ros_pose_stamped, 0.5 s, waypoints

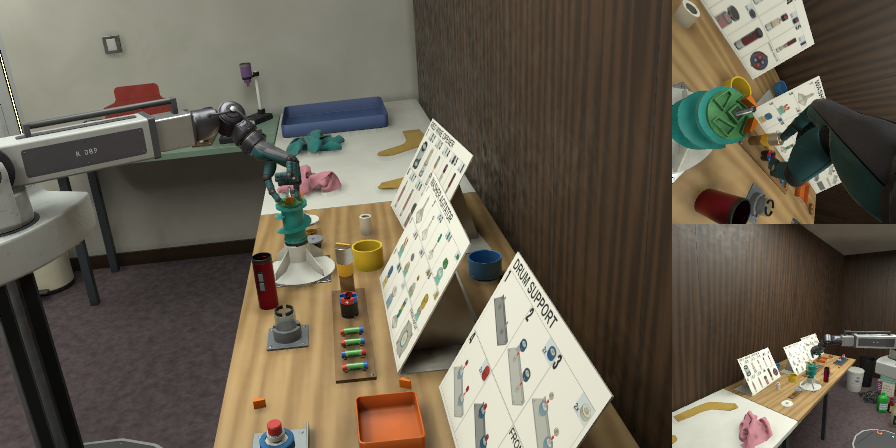R 545 394 1000, 19 -40 -90, 92 40 3, 15, tips 15 23 122, 15 71 123, 6 36 87, -9 31 78, -18 32 70. Base. Camera 1253 -1065 1555, -35 86 -37, 94 33 -10
pose: {position: {x: 0.5448, y: 0.3937, z: 1.0002}, orientation: {x: 0.538, y: 0.812, z: -0.114, w: 0.195}}
gripper: {position: 0.0154}
thumb: {thumb_x: 0.0147, thumb_y: 0.0234, thumb_z: 0.1220}
index: {index_x: 0.0152, index_y: 0.0713, index_z: 0.1232}
middle: {middle_x: 0.0063, middle_y: 0.0364, middle_z: 0.0867}
ring: {ring_x: -0.0086, ring_y: 0.0315, ring_z: 0.0781}
little: {little_x: -0.0182, little_y: 0.0321, little_z: 0.0705}
base: {forward: 0.0000, left: 0.0000, turn_left: 0.000}

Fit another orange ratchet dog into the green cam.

pose: {position: {x: 0.6107, y: 0.2193, z: 0.9367}, orientation: {x: 0.565, y: 0.808, z: -0.090, w: 0.144}}
thumb: {thumb_x: 0.0148, thumb_y: 0.0232, thumb_z: 0.1220}
index: {index_x: 0.0152, index_y: 0.0714, index_z: 0.1230}
middle: {middle_x: 0.0057, middle_y: 0.0360, middle_z: 0.0863}
ring: {ring_x: -0.0092, ring_y: 0.0311, ring_z: 0.0776}
little: {little_x: -0.0176, little_y: 0.0325, little_z: 0.0710}
base: {forward: 0.0000, left: 0.0001, turn_left: 0.000}
